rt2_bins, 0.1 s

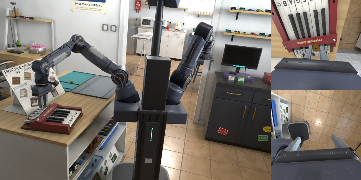R 285 -425 1109, 0 0 -100, 0 -100 0, 110. L -190 627 963, 0 0 -100, -93 38 0, 24. Base. Camera -1402 216 1544, 93 -8 -35, -5 -100 8

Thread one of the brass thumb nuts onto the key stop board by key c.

0 128 128 128 128 128 128 0 114 130 128 129 127 138 254 128 128 128
